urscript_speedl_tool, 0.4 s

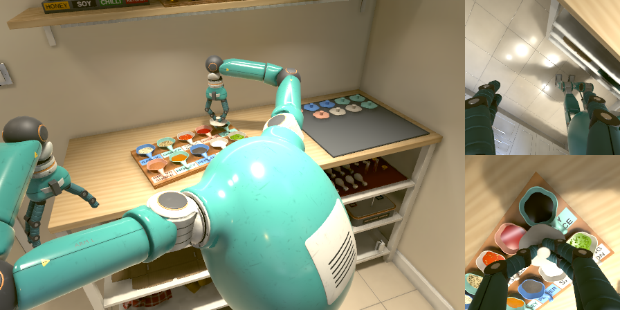R -87 617 1222, 0 100 -1, 97 0 -22, 6, tips 0 -14 144, 12 7 146, -12 11 146. L -417 522 527, -1 100 0, 62 0 79, 126, tips 0 75 145, 12 -74 147, -12 -74 147. Base. Camera 1578, -2 56 83, 100 4 0

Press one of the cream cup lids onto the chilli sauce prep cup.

speedl(in_tool([-0.133, -0.224, 0.004, -0.01, -0.01, 0.06]), a=5) # right
rq_move(255) # right
set_thumb([0.000, 0.003, -0.002]) # right
set_index([0.000, -0.002, -0.002]) # right
set_middle([0.000, -0.003, -0.002]) # right
speedl(in_tool([0.000, 0.000, 0.000, 0.00, 0.00, 0.00]), a=5) # left
rq_move(0) # left
set_thumb([0.000, 0.000, 0.000]) # left
set_index([0.000, 0.000, 0.000]) # left
set_middle([0.000, 0.000, 0.000]) # left
set_base([0.000, 0.000, 0.000])
